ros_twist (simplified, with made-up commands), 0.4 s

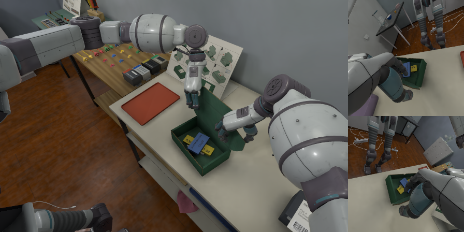R 678 -155 171, 16 -1 -99, -64 76 -11, 52, tips 21 22 153, 30 94 155, 6 94 155. L 690 92 176, 17 0 -99, 71 69 12, 52, tips 21 -22 153, 30 -94 155, 6 -94 154. Base. Camera 295 -381 778, 33 57 -75, 81 -58 -7

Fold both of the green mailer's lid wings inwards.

right_twist: {linear: {x: -0.035, y: 0.035, z: 0.012}, angular: {x: 0.27, y: 0.01, z: -1.25}}
right_gripper: {position: 0.052}
right_thumb: {thumb_x: 0.000, thumb_y: 0.000, thumb_z: 0.000}
right_index: {index_x: 0.000, index_y: 0.000, index_z: 0.000}
right_middle: {middle_x: 0.000, middle_y: 0.000, middle_z: 0.000}
left_twist: {linear: {x: -0.038, y: -0.030, z: 0.010}, angular: {x: -0.28, y: 0.04, z: 1.27}}
left_gripper: {position: 0.052}
left_thumb: {thumb_x: 0.000, thumb_y: 0.000, thumb_z: 0.000}
left_index: {index_x: 0.000, index_y: 0.000, index_z: 0.000}
left_middle: {middle_x: 0.000, middle_y: 0.000, middle_z: 0.000}
cmd_vel: {linear: {x: 0.000, y: 0.000}, angular: {z: 0.000}}
